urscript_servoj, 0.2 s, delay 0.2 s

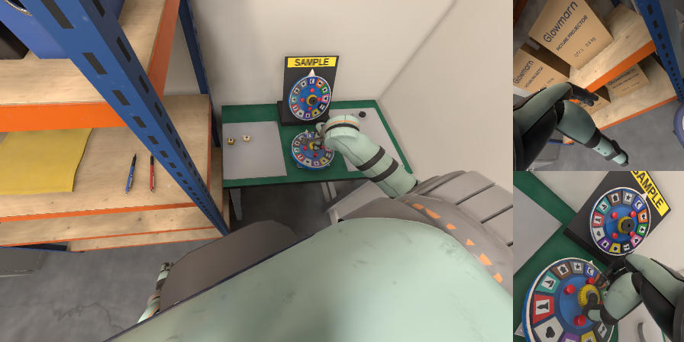R joints -9 44 -1 130 45 -102 89, 352 -393 373, 0 0 -100, 83 -56 0, 8, tips 15 23 90, 15 50 91, 5 37 56. L joints -29 16 -20 88 -19 -20 45, 177 243 81, 0 0 -100, -100 0 0, 81, tips 13 10 103, 18 -89 104, 3 -90 105. Torso joints 270. Base. Camera 100 -30 904, 39 -22 -89, -42 -91 4
servoj([-0.1596, 0.7744, -0.0091, 2.2688, 0.7818, -1.7791, 1.5500]) # right
rq_move(231) # right
set_thumb([0.015, 0.023, 0.090]) # right
set_index([0.015, 0.050, 0.091]) # right
set_middle([0.005, 0.037, 0.056]) # right
servoj([-0.5065, 0.2735, -0.3526, 1.5427, -0.3395, -0.3495, 0.7839]) # left
rq_move(0) # left
set_thumb([0.013, 0.010, 0.103]) # left
set_index([0.018, -0.089, 0.104]) # left
set_middle([0.003, -0.090, 0.105]) # left
set_torso([0.270])
set_base([0.000, 0.000, 0.0000])

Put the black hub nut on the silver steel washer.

servoj([-0.1443, 0.7827, 0.0280, 2.3057, 0.8550, -1.8568, 1.5711]) # right
rq_move(174) # right
set_thumb([0.013, 0.013, 0.091]) # right
set_index([0.013, 0.065, 0.091]) # right
set_middle([0.005, 0.037, 0.061]) # right
set_middle([0.003, -0.089, 0.105]) # left
set_base([0.000, 0.000, 0.0003])
